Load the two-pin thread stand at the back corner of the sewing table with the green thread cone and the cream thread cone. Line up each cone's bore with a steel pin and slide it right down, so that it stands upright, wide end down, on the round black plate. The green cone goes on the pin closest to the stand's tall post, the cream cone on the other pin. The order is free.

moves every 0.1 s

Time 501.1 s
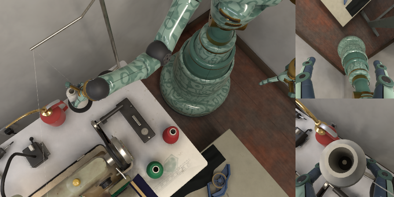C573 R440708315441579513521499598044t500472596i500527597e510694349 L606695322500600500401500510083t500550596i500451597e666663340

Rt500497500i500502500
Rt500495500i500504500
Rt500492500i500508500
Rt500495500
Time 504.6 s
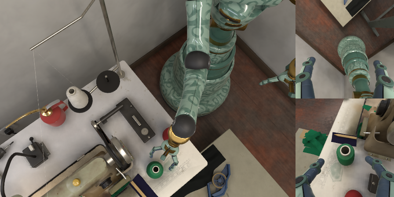C573 R513713260467578446415500552061t500464596i500536597e542696342 L607695322500600500401500510083t500550596i500451597e666663340

R496505496
R498501500
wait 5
R499499502
hold
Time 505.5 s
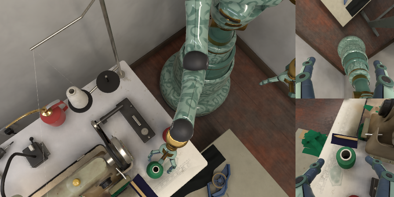C573 R512715258467578446415500552061t500464596i500536597e541695342 L607695322500600500401500510083t500550596i500451597e666663340

hold
R499499502
hold
R499502501
R498508499
R497516497
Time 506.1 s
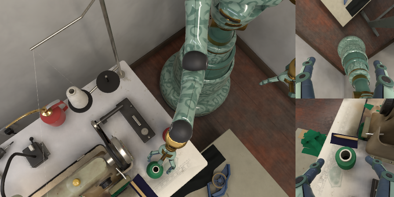C573 R511717257467578446414500552061t500464596i500536597e540695342 L607695322500600500401500510083t500550596i500451597e666663340

R495524496499500500500
R495528496
R497528497
R497524498
